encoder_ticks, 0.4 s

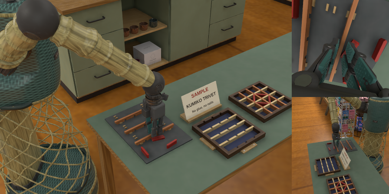R joints 139 37 14 111 -58 -44 -3, 682 -350 42, 1 1 -100, 62 -79 0, 18. Torso joints 621. Base. Camera 747 -1398 982, -7 80 -59, 100 7 -3
3627,2466,2209,3316,1383,1548,2011,18,621,0,0,2048

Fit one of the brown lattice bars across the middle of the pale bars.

3618,2463,2206,3316,1379,1559,2014,18,621,0,0,2048
